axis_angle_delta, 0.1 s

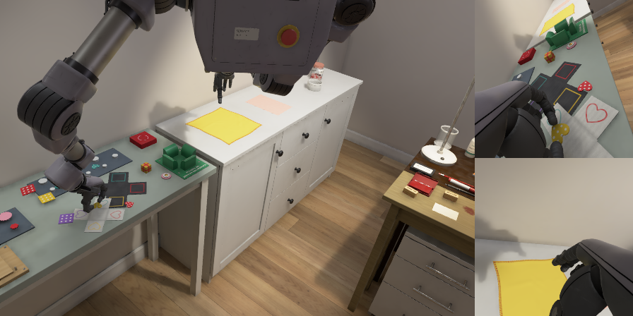R 623 -13 195, 0 0 -100, 100 0 0, 96, tips 15 -12 123, 26 105 124, 5 106 125, -16 106 122, -40 102 103. L 110 425 35, 0 0 -100, -95 32 0, 13, tips 15 -26 109, 22 -63 110, 5 -44 64, -12 -42 58, -28 -39 53. Base. Camera -855 189 872, 82 -17 -55, -14 -98 10

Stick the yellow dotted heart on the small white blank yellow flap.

right position: 0.0 0.0 0.0
left position: -4.0 0.2 -0.6; rotation: -0.03 0.03 -1.00 6.1; gripper: 0.0; thumb: 0.0 -0.4 -0.1; index: -0.1 0.5 -0.2; middle: 0.0 0.0 0.1; ring: 0.0 0.0 0.0; little: 0.0 0.0 0.0
base: 0.0 0.0 0.0
